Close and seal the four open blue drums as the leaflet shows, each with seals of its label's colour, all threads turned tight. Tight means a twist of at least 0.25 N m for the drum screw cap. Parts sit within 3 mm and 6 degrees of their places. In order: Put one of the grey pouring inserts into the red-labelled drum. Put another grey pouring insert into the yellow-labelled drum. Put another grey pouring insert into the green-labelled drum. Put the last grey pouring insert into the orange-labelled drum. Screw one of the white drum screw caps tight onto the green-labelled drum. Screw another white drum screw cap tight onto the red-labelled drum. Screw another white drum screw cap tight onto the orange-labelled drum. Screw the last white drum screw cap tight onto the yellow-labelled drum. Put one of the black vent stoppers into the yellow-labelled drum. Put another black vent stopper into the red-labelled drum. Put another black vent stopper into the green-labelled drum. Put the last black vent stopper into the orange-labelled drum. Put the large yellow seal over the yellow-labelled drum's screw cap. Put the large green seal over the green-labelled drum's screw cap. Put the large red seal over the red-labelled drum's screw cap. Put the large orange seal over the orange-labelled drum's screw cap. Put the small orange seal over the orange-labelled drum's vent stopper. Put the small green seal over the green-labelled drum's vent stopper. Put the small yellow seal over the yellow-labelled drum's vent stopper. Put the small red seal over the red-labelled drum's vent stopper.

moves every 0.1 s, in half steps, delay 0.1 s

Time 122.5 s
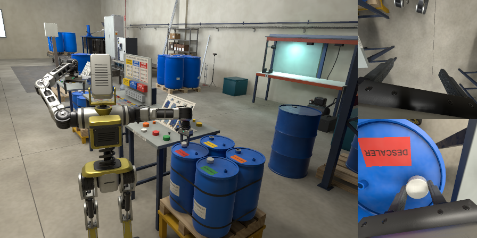C518 R517690679500600500442500581049e512607613 L312602693500600500406500466110e287580634

R498504499499620502500
R498504499499620502500e500500500
R498504499500620500500
R498504499500620500500e500500500
R497504501500620500500
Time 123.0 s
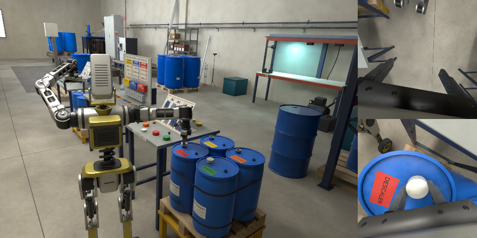C518 R517690679500600500546500589049e512606613 L312602693500600500406500466110e287580634

R497504501500620500500e501502503
R499504502500620500500
R499504502500620500500e501500503
R499504502500620500500
R499504502500620500500e500500500
